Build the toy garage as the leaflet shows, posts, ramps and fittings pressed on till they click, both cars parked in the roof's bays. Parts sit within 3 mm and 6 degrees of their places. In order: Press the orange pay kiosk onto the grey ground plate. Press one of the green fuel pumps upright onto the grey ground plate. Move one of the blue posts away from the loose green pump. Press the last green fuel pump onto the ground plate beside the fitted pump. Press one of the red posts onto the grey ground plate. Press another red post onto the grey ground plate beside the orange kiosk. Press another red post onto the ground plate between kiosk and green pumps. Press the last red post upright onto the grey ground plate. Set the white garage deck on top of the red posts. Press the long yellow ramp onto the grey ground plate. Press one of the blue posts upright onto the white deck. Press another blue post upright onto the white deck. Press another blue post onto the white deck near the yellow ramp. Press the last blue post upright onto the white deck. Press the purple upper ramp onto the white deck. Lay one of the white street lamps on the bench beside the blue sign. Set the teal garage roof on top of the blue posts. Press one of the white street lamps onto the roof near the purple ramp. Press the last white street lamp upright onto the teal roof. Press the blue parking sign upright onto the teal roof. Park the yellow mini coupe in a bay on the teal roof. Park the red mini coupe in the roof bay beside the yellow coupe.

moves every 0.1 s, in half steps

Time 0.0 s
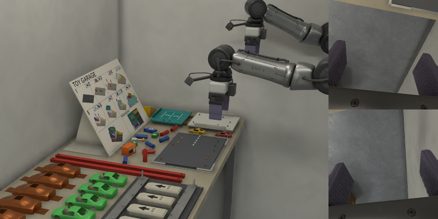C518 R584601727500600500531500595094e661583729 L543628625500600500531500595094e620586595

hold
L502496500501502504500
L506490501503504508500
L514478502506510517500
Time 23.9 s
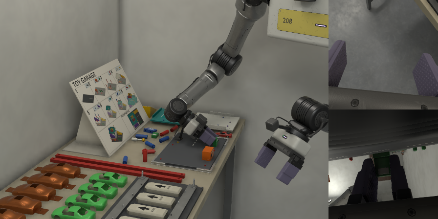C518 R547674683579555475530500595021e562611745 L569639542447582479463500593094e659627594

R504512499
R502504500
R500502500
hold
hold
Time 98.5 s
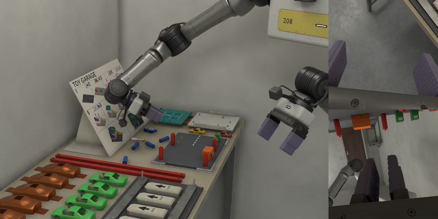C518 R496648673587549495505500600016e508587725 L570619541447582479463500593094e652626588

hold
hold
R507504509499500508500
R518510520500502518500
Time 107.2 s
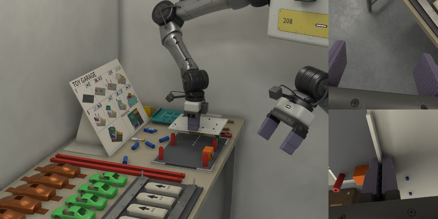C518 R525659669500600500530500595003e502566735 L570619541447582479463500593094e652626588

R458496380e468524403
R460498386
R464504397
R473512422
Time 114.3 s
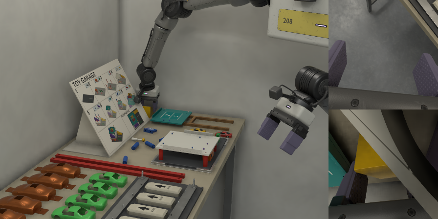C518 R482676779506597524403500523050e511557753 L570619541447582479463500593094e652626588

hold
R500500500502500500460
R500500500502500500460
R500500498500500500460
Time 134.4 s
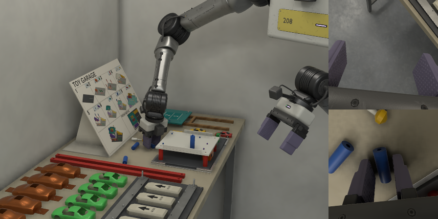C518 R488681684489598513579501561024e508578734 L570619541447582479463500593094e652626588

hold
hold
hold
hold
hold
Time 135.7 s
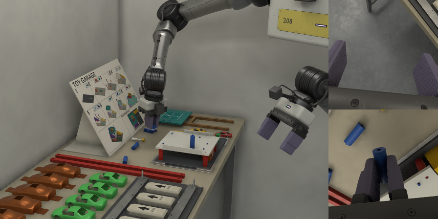C518 R488660682495600506579500561014e506566742 L570619541447582479463500593094e652626588

R516472466464496469500
R520486456453496460500
R520494450447496457500
R518496450445498457500
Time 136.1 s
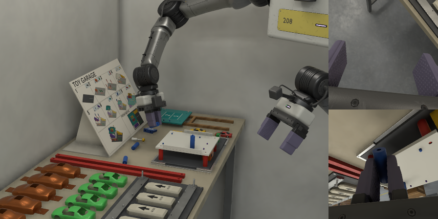C518 R492656672524593472577500564014e507563745 L570619541447582479463500593094e652626588

R518494450445498455500
R518492450445496455500
R520490450445496453500
R520490452444496451500
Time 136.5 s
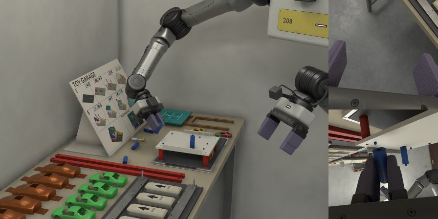C518 R496654661553560440575499566014e509573742 L570619541447582479463500593094e652626588

R518492454447498455500
R515498460453498460500
R512506469464498467500e526572449
R508512481476498479500e527562457
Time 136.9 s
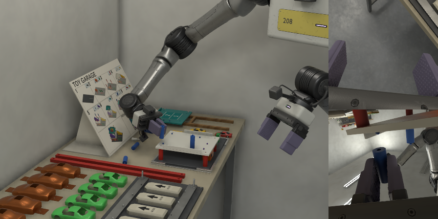C518 R499655654565522428574500567014e514590731 L570619541447582479463500593094e652626588

R505514491487498488500e520540470
R502514496e512522481
R500508498e507510493
R500504500
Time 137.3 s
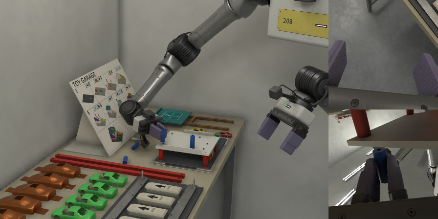C518 R500657653566517427574500567014e518597726 L570619541447582479463500593094e652626588

hold
hold
R500502502
R502506502502500500500
R502506502
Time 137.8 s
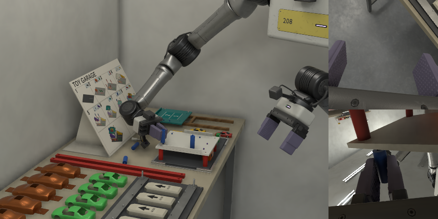C518 R500658653566518427574500568014e518597726 L570619541447582479463500593094e652626588

R502506500
R500506500
R500508500
R500510500
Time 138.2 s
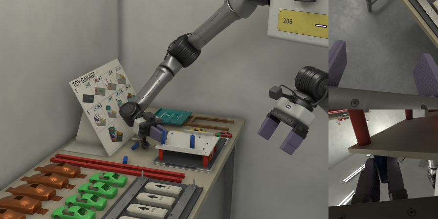C518 R500659653566518427574500567014e518598725 L570619541447582479463500593094e652626588

R500510500
R502514498
R502516498
R502518498
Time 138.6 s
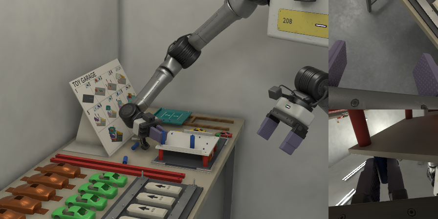C518 R500659653567516428573500568014e518598724 L569619542447582479463500593094e652626588

R502516498
R502510500
R500502500
R500500500
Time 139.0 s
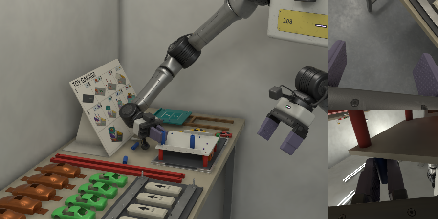C518 R500660653567517428574500568014e518598724 L570619541447582479463500593094e652626588

hold
hold
R500500500500500500511
hold
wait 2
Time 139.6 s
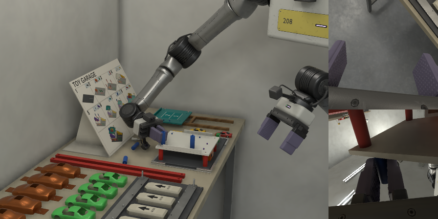C518 R500660653567518427574500568017e518598724 L570619541447582479463500593094e651626588

hold
hold
hold
hold
R500490500
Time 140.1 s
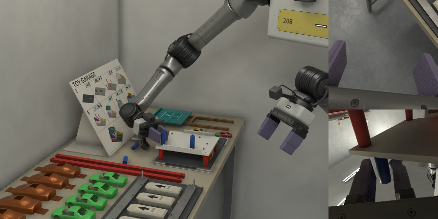C518 R500659653567518427574500568025e518598725 L570619541447582479463500593094e652626588

R500476500
R500456502
R498438502
R496428500504502502500
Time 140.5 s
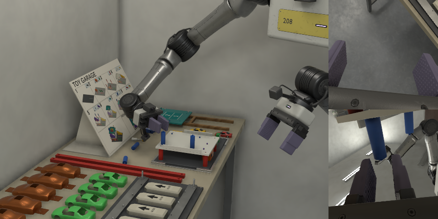C518 R500649653566518427574500567025e517593731 L570619541447582479463500593094e652626588

R492430497507504507503
R483458494516510514500
R471492490528518522500e481452526
R460526485542526531500
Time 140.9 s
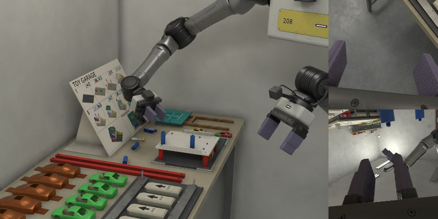C518 R495642651555539426580499559028e514583740 L570619541447582479463500593094e652626588

R448552483554530537500
R443562485560532536500
R443562487565532532500
R445558489565532528500
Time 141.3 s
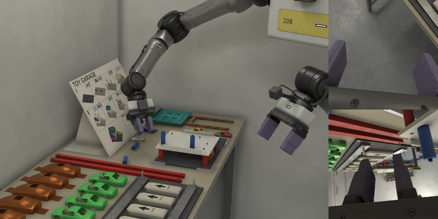C518 R483656648524580446592498538028e507576736 L570619541447582479463500593094e652626588

R447556489565532526500
R447556491568532523500
R446554493570534519500
R450550494567532512500
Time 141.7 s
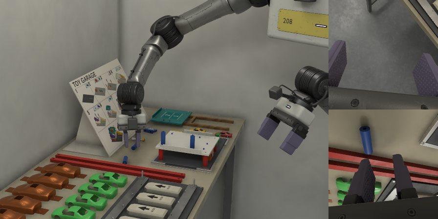C518 R473666647504598483598499518028e501579718 L570619541447582479463500593094e652626588

R460542497558528507500
R474528499544520505500
R486518502528512501500
R494510503514506500500
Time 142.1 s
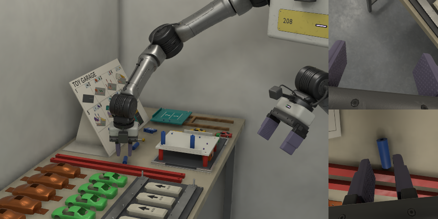C518 R466673646500599516600500501028e500584699 L570619541447582479463500593094e652626588

hold
hold
hold
hold
R502508500
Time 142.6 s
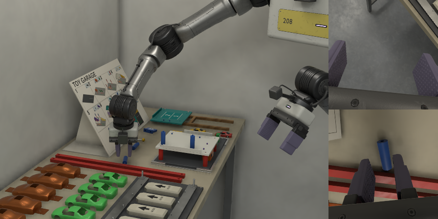C518 R466673646500598517600500501028e500584698 L570619541447582479463500593094e652626588

R502518500
R504528499
R504534500
R502526500
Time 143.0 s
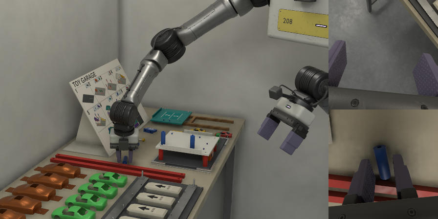C518 R467680646500598518600500501028e502587695 L570619541447582479463500593094e652626588

R500514500
hold
hold
R500500500500502500472
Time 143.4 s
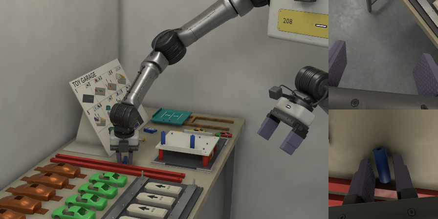C518 R466681646500598517600500501028e503588694 L570619541447582479463500593094e652626588

hold
hold
hold
hold
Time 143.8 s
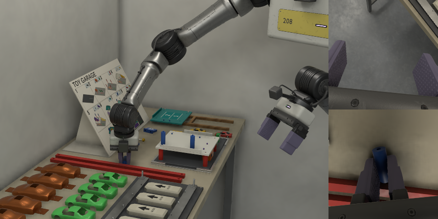C518 R466680646500598517600500500014e503588694 L570619541447582479463500593094e652626588

hold
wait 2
R500490500
R500478500
R500458500
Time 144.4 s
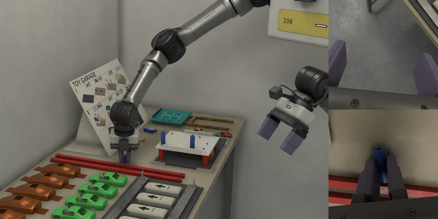C518 R467678646500598517600500500014e502587696 L570619541447582479463500593094e652626588

R498438500e478464530
R498422500e476456533
R500414500e477456535
R502410500
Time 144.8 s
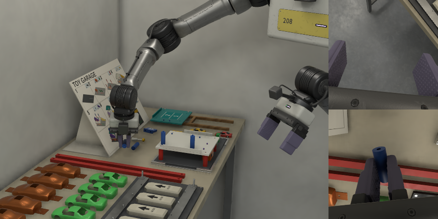C518 R466662646500598517600500500014e497578703 L569619541447582479463500593094e652626588

R502410500
R506418499499498496500
R517430494495496491500
R542458485486494482500
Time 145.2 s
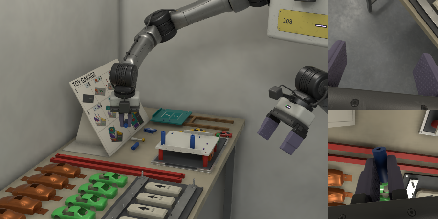C518 R468644645502599515600497502014e495571710 L569619541447582479463500593094e651626588

R569488478479494473500
R596518472471492460500e512514520
R609534469463492453500
R606532473459492455500
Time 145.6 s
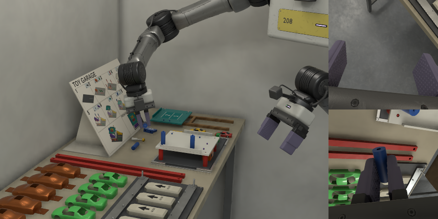C518 R487646640528596496595472511014e497573715 L569619541447582479463500593094e652626588

R597526480457494458500
R578512490452496462500
R563502500448498465500
R546492516445500471500
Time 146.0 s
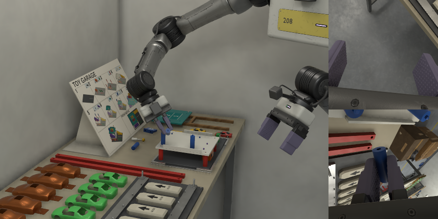C518 R505648637555577466584453528014e504580724 L570619541447582479463500593094e652626588

R534486532442504479500
R520478551439506486500
R508472569436508494500
R495468586439510503500
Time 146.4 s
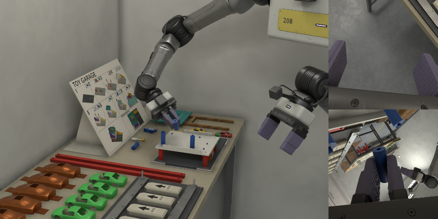C518 R510644647560547435580461545014e513580741 L570619541447582479463500593094e652626588

R490466597442512509500
R487466603448512516500
R487474601455510519500
R490496581468508518500
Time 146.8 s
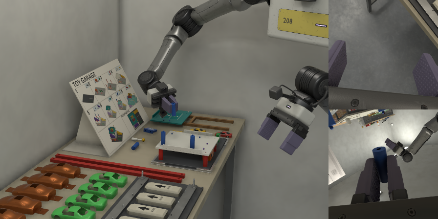C518 R508637669549524416587489548014e523572757 L570619541447582479463500593094e652626588

R495522558476506513500e542526521
R500550532487502506500e551568498
R502570512496500501500e549586478
R500572500e542582467
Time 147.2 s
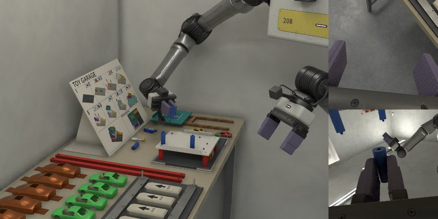C518 R507644678546518413589500546014e532584758 L570619541447582479463500593094e652626588

R500564498e534570466
R500546500e526548473
R500528500e516530482
R500512500
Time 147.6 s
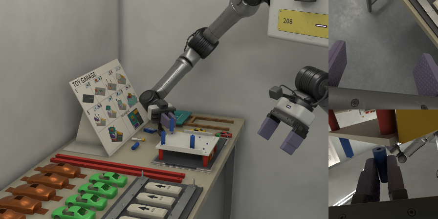C518 R507656677546518413589500546014e538595752 L570619541447582479463500593094e652626588

hold
hold
R502504502
R503508504
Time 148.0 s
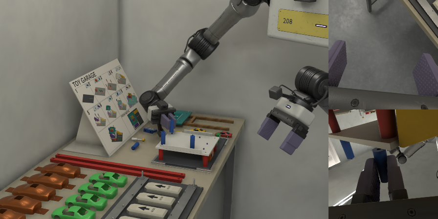C518 R507657678546518413589500546014e538596751 L569619541447582479463500593094e652626588

R501508504
R500506500
R500506498
R500508500
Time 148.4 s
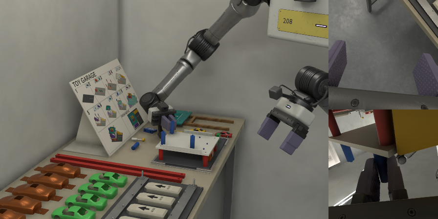C518 R508658678546518413589500546014e539596751 L570619541447582479463500593094e652626588

R500508500
R500510500
R500514500
R502518498
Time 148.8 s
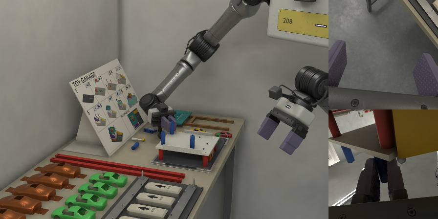C518 R507659678546516413588500547014e539598749 L569619541447582479463500593094e652626588

R502518498502502502500
hold
R502510500
R502504500
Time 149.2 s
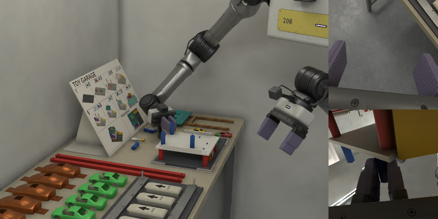C518 R507659678546516413588500547014e539598749 L569619542447582479463500593094e652626588

R500502500
hold
hold
R500502500502500500511
hold
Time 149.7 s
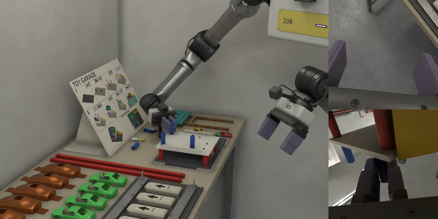C518 R508659678546517413589500546014e539597750 L570619541447582479463500593094e651626588

hold
hold
hold
hold
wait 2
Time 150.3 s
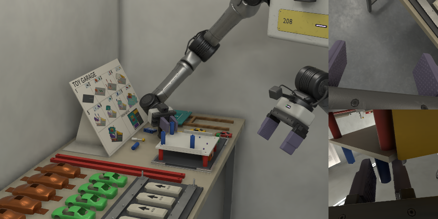C518 R508659678546517413589500546025e539597750 L570619541447582479463500593094e651626588

R495498509
R489494521
R484486530500498502500
R480482534504494502503
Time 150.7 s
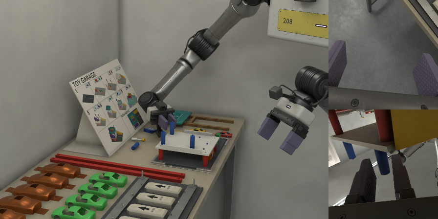C518 R506658682546518413588500547025e538596751 L570619541447582479463500593094e651626588

R478482530509484507500
R479486520514472516500
R481498506521458527500
R482510498524446535500
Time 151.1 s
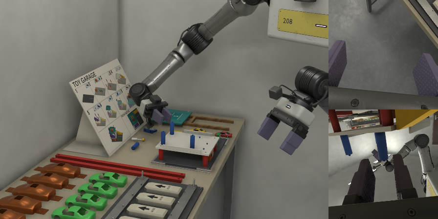C518 R502655686557529423580503560028e530590751 L570619541447582479463500593094e652626588

R478516495521442539500
R476520495519442543500
R474520495513440542500
R472520495508436535500
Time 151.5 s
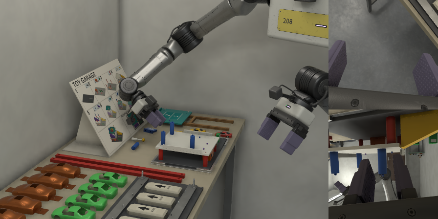C518 R496659685570561463538512592028e520587743 L570619541447582479463500593094e652626588

R470520494505432525500
R468520494504430515500
R468518494505426507500
R467518492508422503500
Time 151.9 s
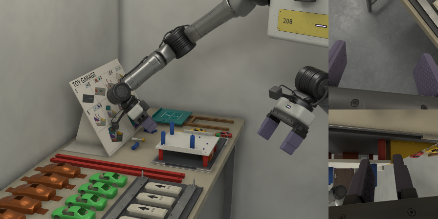C518 R489664684570571503484511598028e512591727 L570619541447582479463500593094e652626588

R465518492508420503500
R463518491508420503500
R461518493507420505500
R459518491505422505500
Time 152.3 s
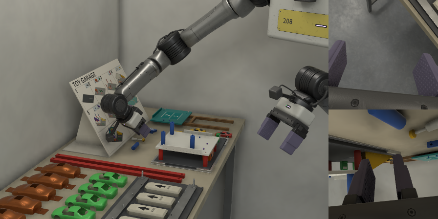C518 R482667683557571541437506577028e507592709 L570619541447582479463500593094e652626588

R463518491505430505500e488494454
R469516490503440504500
R477510493501456504500
R486506496502474502500
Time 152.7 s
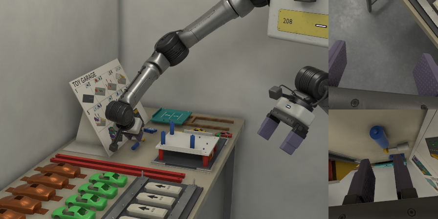C518 R473670681525571566406501535028e505591702 L570619541447582479463500593094e651626588

R494504499502488502500
hold
hold
hold
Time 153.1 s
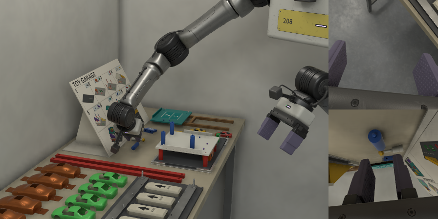C518 R473671680521571568404500529028e505591701 L570619541447582479463500593094e651626588

R502508502
R502516502
R504526500
R504532500500500498500
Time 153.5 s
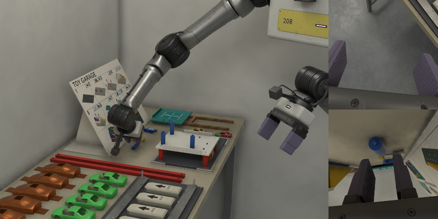C518 R473674681521571568405500530028e506593699 L570619541447582479463500593094e652626588

R504526500
R502514500
hold
hold
